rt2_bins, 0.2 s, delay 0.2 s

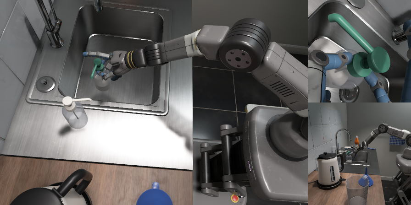R 625 -221 978, 81 -8 -58, -10 -100 0, 25, tips 0 -21 121, 76 0 121, 0 17 120, -76 0 122. Camera 477 227 1681, -6 -43 -90, -99 -6 10

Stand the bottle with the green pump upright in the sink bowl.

0 128 128 102 128 128 128 235 128 128 128 128 128 128 128 128 128 128 128 128
